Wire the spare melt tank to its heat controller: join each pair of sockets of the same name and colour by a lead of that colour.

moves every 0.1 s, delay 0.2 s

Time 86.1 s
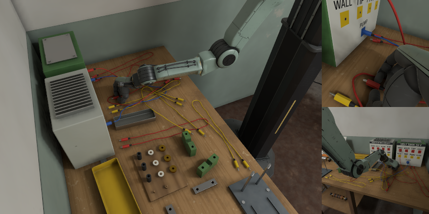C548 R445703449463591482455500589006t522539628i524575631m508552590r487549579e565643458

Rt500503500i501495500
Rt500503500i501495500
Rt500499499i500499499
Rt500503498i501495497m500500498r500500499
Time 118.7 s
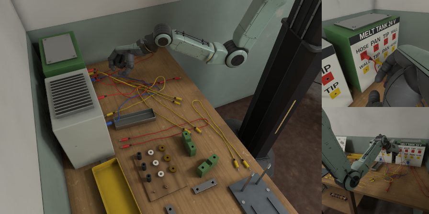C548 R451660444460579454423498564009t522536628i524576631m508552589r487549579e579649466

R512516476503490497500
R509516483502494498500
R505512490500497499500
R502506495
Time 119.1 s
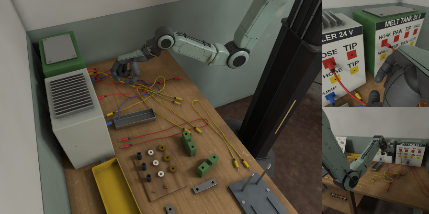C548 R458665432474584453412499547009t522536628i524576631m508552589r487549579e580650465

R500502499
hold
hold
R492499498502501499500
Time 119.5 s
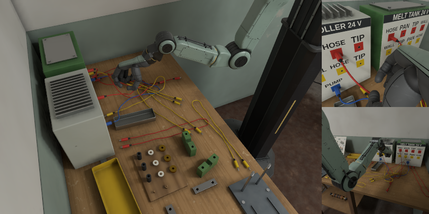C548 R459668429476584452410500544009t522536628i524576631m508552589r487549579e581650465

R483499494503503498500t500501500i500499500
R470500490504506497500
R462502487506508497500
R466509488506508497500
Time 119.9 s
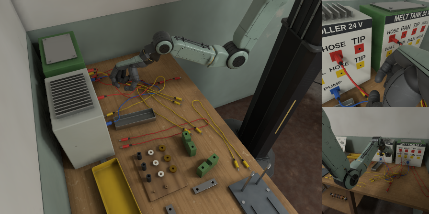C548 R456668428476586454411500546009t522536628i524576631m508552589r487549579e577648463

R475519492504506498500
R487527497
R497532499
R501535500
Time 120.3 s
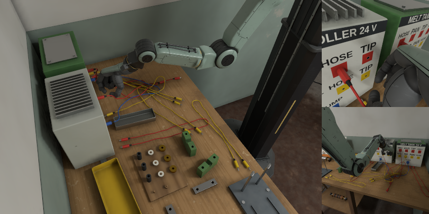C548 R441673424476590463417501556008t522537628i524576631m508553589r487549579e562642456

R501536500
R500535500
R501533500t500500501
R501528500500501500500
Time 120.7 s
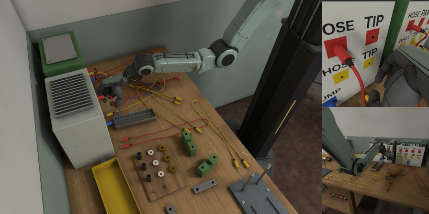C548 R440687423476590464417500556008t522537628i524576631m508553589r487549579e563642457

R501522500
R500516501
R501514501
R501514500t497500500
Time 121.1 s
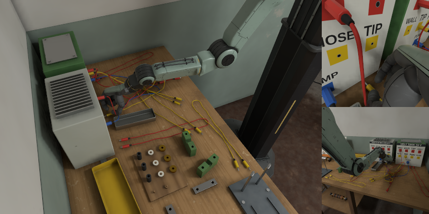C548 R440699423476590463417501556008t524537629i524576631m508553589r487549579e563642456

R500513499t497499500
hold
Rt496499500
Rt496500500
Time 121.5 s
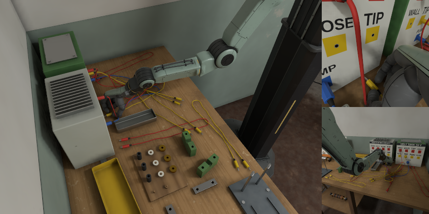C548 R440703423476590463418501557008t524537629i524576631m508553589r487549579e562642456

Rt496500500
Rt496500500
Rt498501500i500498500
Rt499504500i500495500
